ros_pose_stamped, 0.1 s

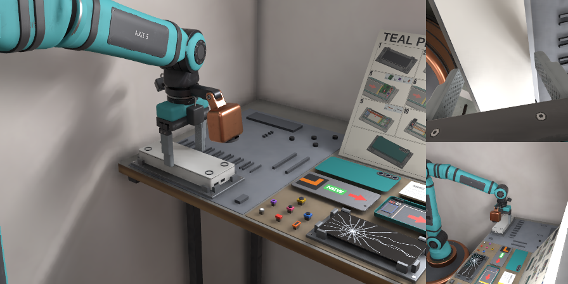R 601 -200 849, 0 0 -100, 82 -58 0, 86. Camera -405 -367 1337, 90 10 -41, 10 -100 -2
pose: {position: {x: 0.6006, y: -0.2001, z: 0.8492}, orientation: {x: -0.888, y: -0.459, z: 0.000, w: 0.002}}
gripper: {position: 0.0859}

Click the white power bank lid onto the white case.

pose: {position: {x: 0.6004, y: -0.2003, z: 0.8570}, orientation: {x: -0.888, y: -0.459, z: -0.001, w: 0.001}}
